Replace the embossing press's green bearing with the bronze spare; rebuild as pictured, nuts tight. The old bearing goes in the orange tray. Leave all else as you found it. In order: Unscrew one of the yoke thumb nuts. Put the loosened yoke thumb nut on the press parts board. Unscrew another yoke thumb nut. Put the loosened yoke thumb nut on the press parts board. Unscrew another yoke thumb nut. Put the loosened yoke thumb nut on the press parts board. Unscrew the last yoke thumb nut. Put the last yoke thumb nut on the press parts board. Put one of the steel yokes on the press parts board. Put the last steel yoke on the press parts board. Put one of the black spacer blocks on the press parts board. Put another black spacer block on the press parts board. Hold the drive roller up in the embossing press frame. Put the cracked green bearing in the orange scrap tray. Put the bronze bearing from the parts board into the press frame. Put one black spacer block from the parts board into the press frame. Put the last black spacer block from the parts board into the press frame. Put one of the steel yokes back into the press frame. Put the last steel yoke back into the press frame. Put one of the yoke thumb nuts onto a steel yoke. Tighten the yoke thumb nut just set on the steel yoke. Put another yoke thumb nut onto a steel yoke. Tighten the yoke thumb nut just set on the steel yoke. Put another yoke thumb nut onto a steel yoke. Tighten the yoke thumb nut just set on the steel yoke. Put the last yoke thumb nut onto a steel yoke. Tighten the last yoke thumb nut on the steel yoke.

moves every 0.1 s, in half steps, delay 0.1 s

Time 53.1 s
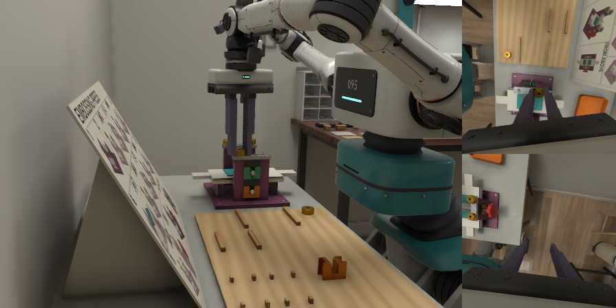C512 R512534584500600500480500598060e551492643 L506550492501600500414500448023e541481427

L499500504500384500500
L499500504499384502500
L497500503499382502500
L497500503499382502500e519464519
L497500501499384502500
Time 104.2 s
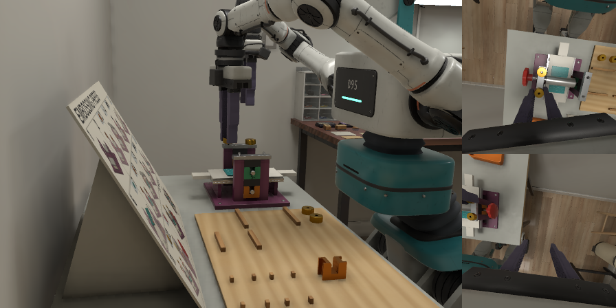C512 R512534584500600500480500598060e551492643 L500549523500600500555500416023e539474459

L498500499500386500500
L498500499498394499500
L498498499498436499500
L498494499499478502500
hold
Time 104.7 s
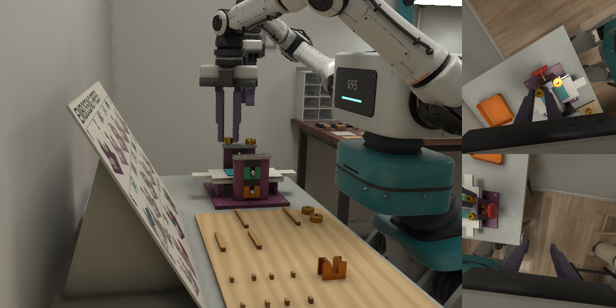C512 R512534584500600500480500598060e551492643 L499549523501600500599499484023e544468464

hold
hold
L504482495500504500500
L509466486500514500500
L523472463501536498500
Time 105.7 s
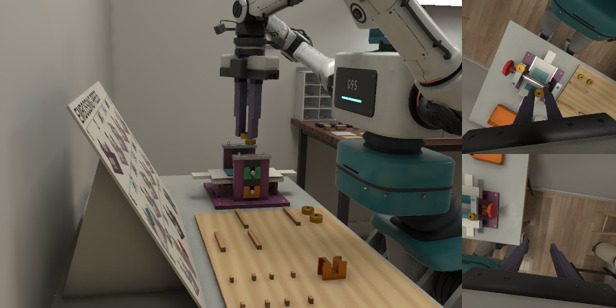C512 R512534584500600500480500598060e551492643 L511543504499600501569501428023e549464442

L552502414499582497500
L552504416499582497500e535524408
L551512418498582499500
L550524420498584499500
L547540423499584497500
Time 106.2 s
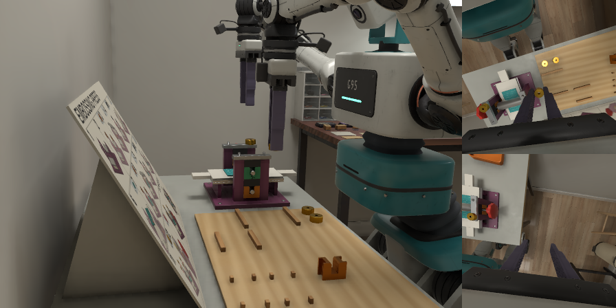C512 R512534584500600500480500598060e551492643 L525546480499600501497500400023e558471415

L543550428499582497500
L542556432498582499500e539556433
L542556432498580499500e548554438
L541552436498576499500e553556444
L537548441500572500500e554558453
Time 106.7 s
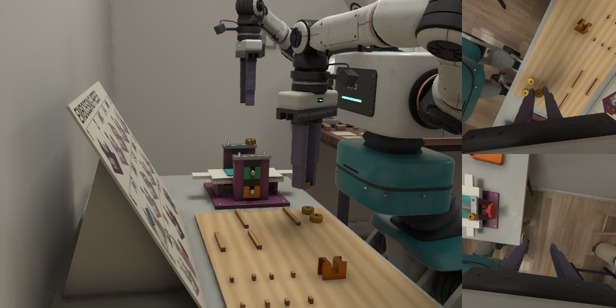C512 R512534584500600500480500598060e551492643 L537560460500600500427500432023e569487395

L528538455500556500500e548542465
L518524470498536499500e530526481
L509512486498518499500e511512493
hold
hold
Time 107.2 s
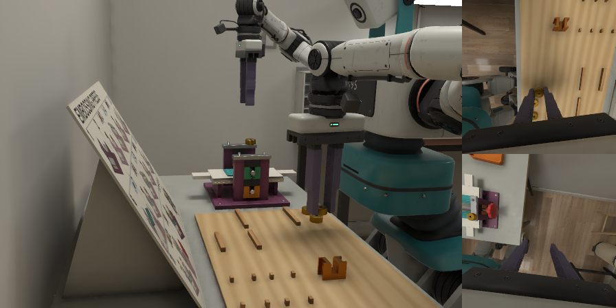C512 R512534584500600500480500598060e551492643 L542567451500600500407500463023e579497386

hold
L500514500
L500528500
L500532500
L500526500
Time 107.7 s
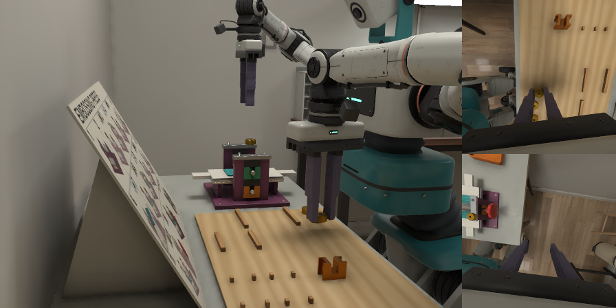C512 R512534584500600500480500598060e551492643 L542572452500600500407500463023e579498386

L500520500
L500516500500500500514
hold
hold
hold
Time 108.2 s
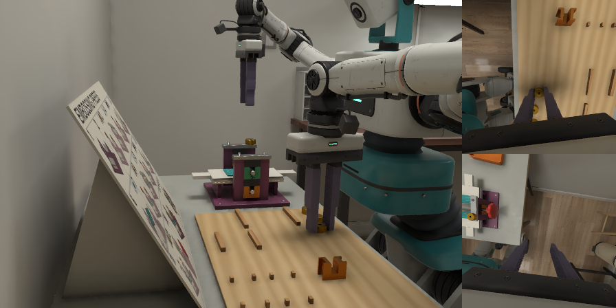C512 R512534584500600500480500598060e551492643 L542576451500600500407500463023e578500386

hold
hold
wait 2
L500480500
L499458502500502500500
L496448511500512500500
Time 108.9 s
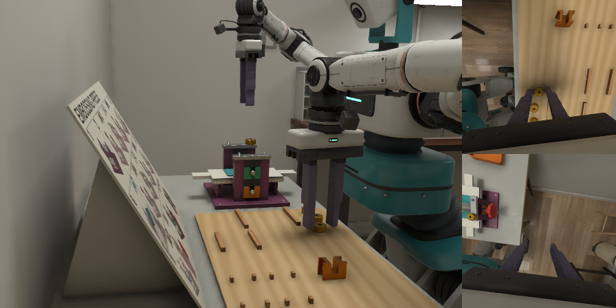C512 R512534584500600500480500598060e551492643 L542573452500600500407500463037e578500386

L490448522500526500500
L481446544500554500500e457458532
L472444564501580498500e435452548
L468442576501592498500e426458557
L467442578500596500500e426466562
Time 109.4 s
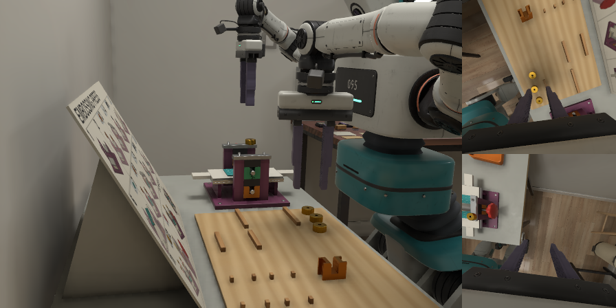C512 R512534584500600500480500598060e551492643 L537557463500600500401500512037e569490393

L469444580500596500500e430474565
L466450581502596501500e433482568
L465466585502596501500e433492572
L464482589500596500500e433500581
L460496592500596500500e435508586
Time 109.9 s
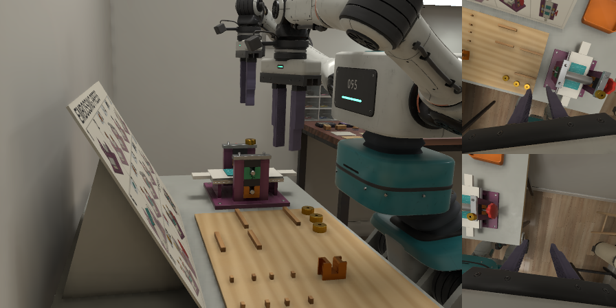C512 R512534584500600500480500598060e551492643 L528544486501600500450500587037e550484412

L460500594502596501500
L461504597502596501500
L459504596501594503500
L460504592501592503500
L464504583502584501500e478512583
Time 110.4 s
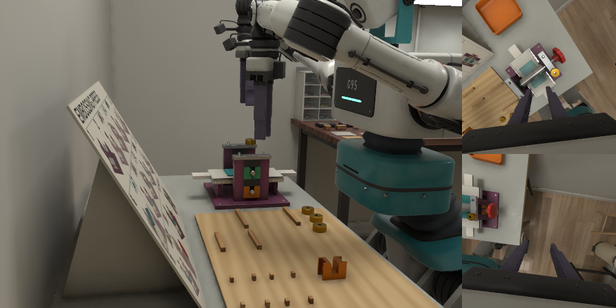C512 R512534584500600500480500598060e551492643 L518544513501600499538500592037e534488438

L472502564502566501500e488510561
L480500542501544503500e494504542
L489500520501522503500e498502518
hold
L498500499
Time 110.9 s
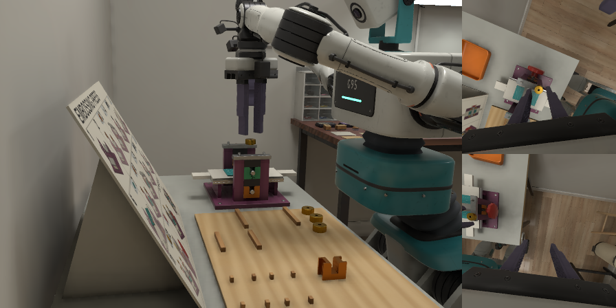C512 R512534584500600500480500598060e551492643 L513545526501600499575500566037e530491454

hold
L500502500
L500514500
L498524499
L498526499
L500520500502500501462
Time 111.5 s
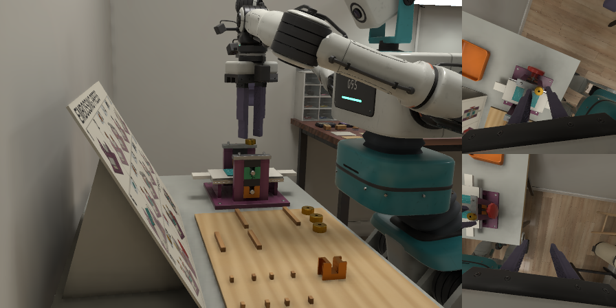C512 R512534584500600500480500598060e551492643 L512548526500600500575500566037e530492454

L502512501
hold
hold
hold
L500500500
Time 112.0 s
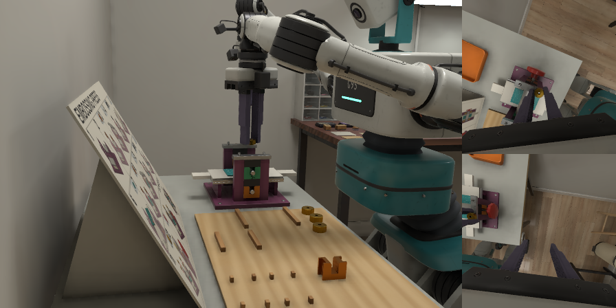C512 R512534584500600500480500598060e551492643 L512551526500600500575500566024e529494453

L500500500500492500500
L500500500498450499500
L500500500498404499500
L500500500500386500500
L500500500500384500500
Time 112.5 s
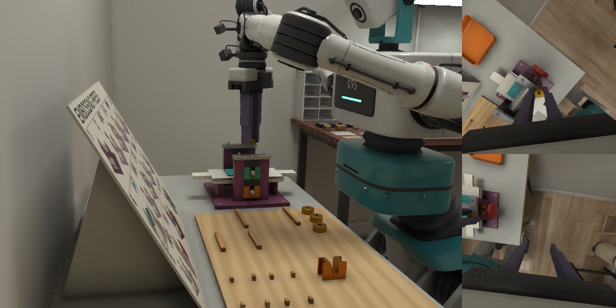C512 R512534584500600500480500598060e551492643 L512551526500600500545500589024e530492453

L500500500500382500500e512470502
L500500500500382500500
L499500502500382500500
L499500502500382500500
L499500502500382500500
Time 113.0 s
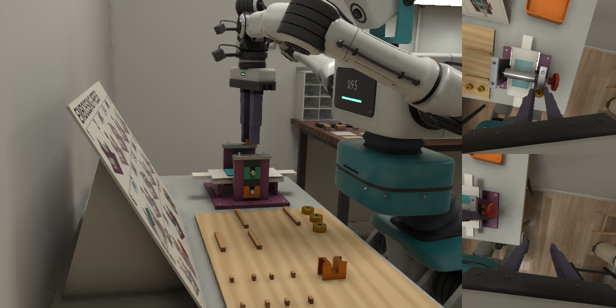C512 R512534584500600500480500598060e551492643 L512551526500600500439500579024e533485453

L499500502500384500500e516468510
L499500502498384499500
L499500502500382500500
L499500502500382500500
L499500504500382500500
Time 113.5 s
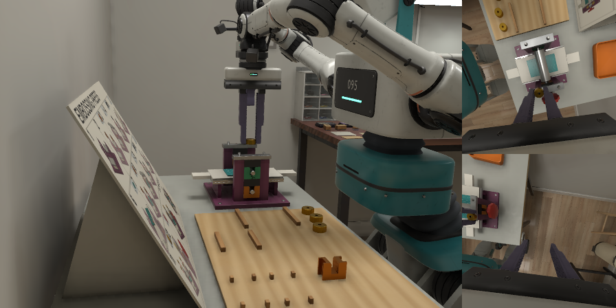C512 R512534584500600500480500598060e551492643 L513550525500600500402500479024e537477455

L497500503500382500500e522466516
L497500501500384500500
L497500501499384502500
L497500501499382502500
L497500501499382502500e532466525
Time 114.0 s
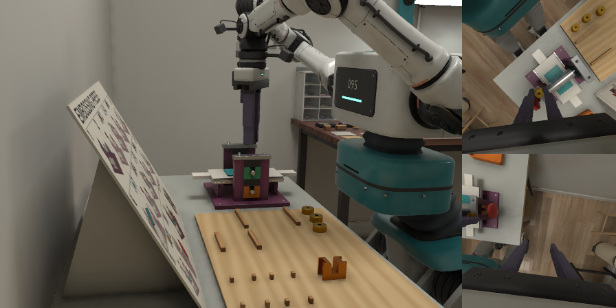C512 R512534584500600500480500598060e551492643 L513550526501600500476500403024e543469458

L497500501499384502500
L497500501499384502500
L497500501500382500500
L498500499498382499500
L498500499498392499510e525482527
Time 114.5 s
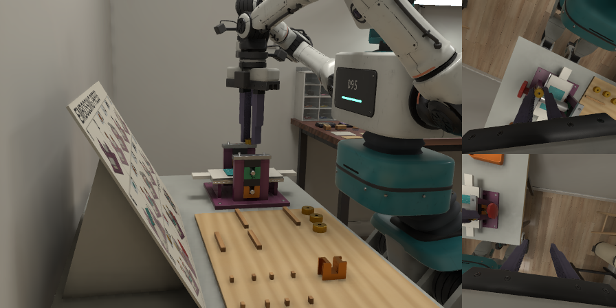C512 R512534584500600500480500598060e551492643 L513550526500600501578500437024e551461465

L498500499498434499507
L498500499498476499500e501500503
hold
hold
L502500501500502500500
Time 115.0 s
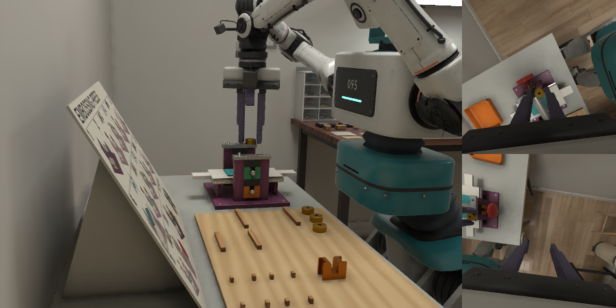C512 R512534584500600500480500598060e551492643 L512550526500600500599500486031e554458468

hold
L500500500
hold
hold
L500500500500550500500
L500500500500600500500
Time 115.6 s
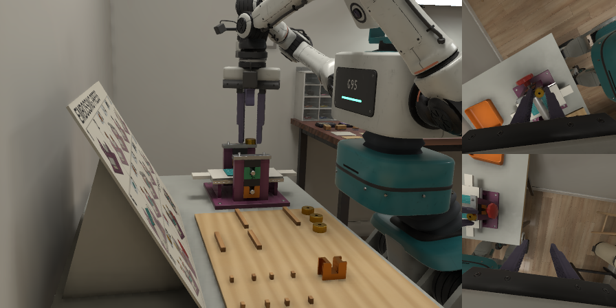C512 R512534584500600500480500598060e551492643 L512550526500600500598500480031e554458468

L499500497500616500500
L500500500500618500500
L500500500500618500500
L500500500500616500500
L500500500500616500500
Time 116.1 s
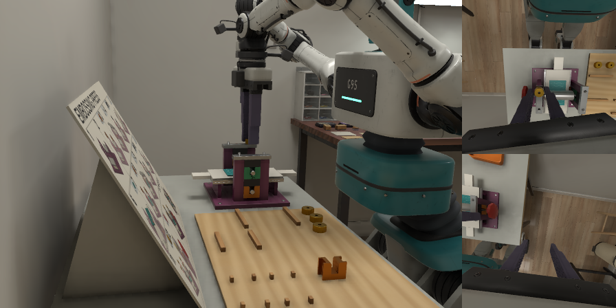C512 R512534584500600500480500598060e551492643 L512550526500600500525500403031e545466460

L500500500500616500500e478528484
L500502500500616500500
L500502500500616500500
L500500500502618501500
L500500500500618500500e484526490
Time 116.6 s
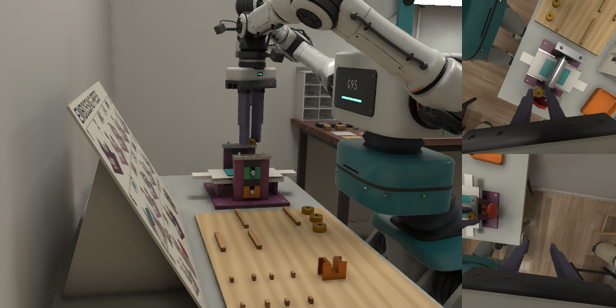C512 R512534584500600500480500598060e551492643 L512550526500600500423500436031e538475456

L500500500500616500500
L501500503500616500500
L500500500500616500500
L500500500500618500500
L500500500500618500500
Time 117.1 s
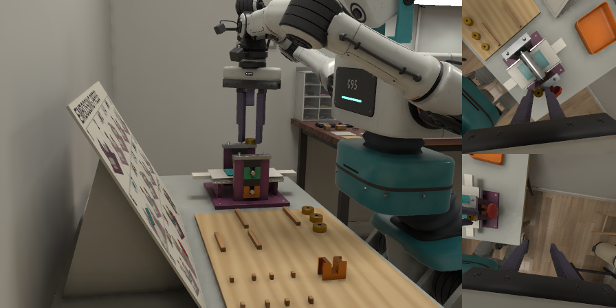C512 R512534584500600500480500598060e551492643 L512550526500600500409500541031e533483453

L500502500498616499500e491520501
L502502501498616499500
L502500501500618500500
L500500500500618500500
L498500499500616500500
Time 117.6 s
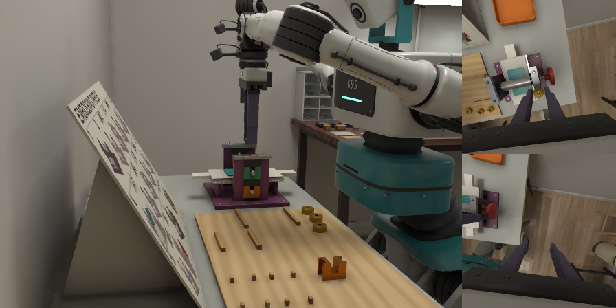C512 R512534584500600500480500598060e551492643 L512550526500600500498500600031e530490453

L500500500500616500500
L502500501500608500469
L500500500500568500500
hold
hold
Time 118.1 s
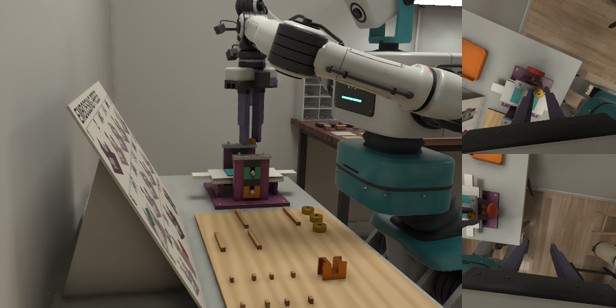C512 R512534584500600500480500598060e551492643 L512550526501600500575499566024e528496453

L500500500499492502500
L500500500499450502500e506480500
L500500500500404500500
L500500500500386500500
L500500500500384500500
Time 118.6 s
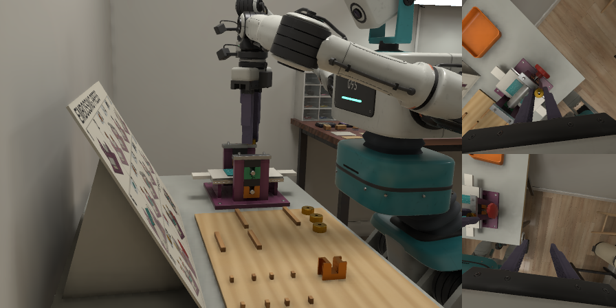C512 R512534584500600500480500598060e551492643 L512550526500600500535500594023e529493453

L500500500500384500500
L500500500500382500500
L501500503501382498500
L501500503501384498500e512472502
L501500503500384500500
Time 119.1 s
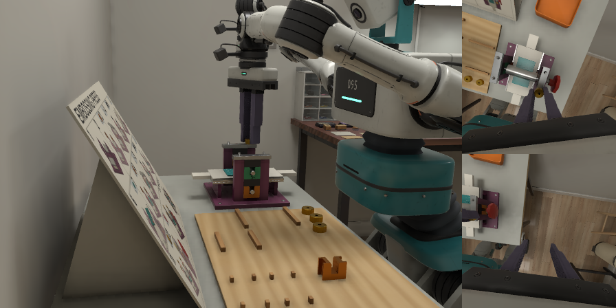C512 R512534584500600500480500598060e551492643 L512550525500600500430500572023e531488453

L499500502500382500500
L499500502500382500500
L499500504500384500500e516468508
L499500504500384500500
L499500504500382500500
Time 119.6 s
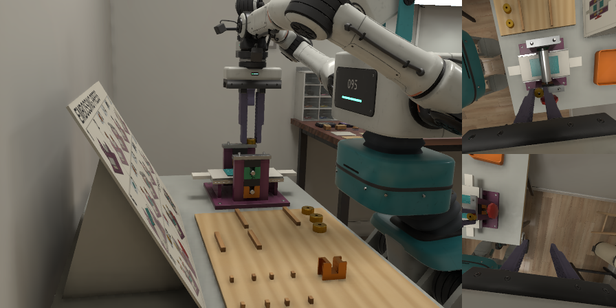C512 R512534584500600500480500598060e551492643 L513550525500600500405500469023e535479454

L497500503502382501500
L497500503501382503500
L497500503499382502500e527464515
L497500501499384502500
L497500501499384502500
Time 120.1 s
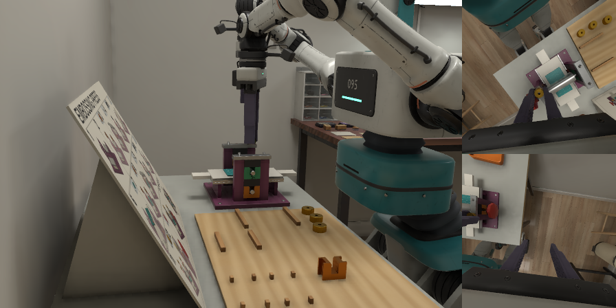C512 R512534584500600500480500598060e551492643 L513550526501600500488500401023e541471457

L497500501499382502500
L497500501499382502500e533466528
L497500501500384500500
L498500499498384499500
L498500499498392499510
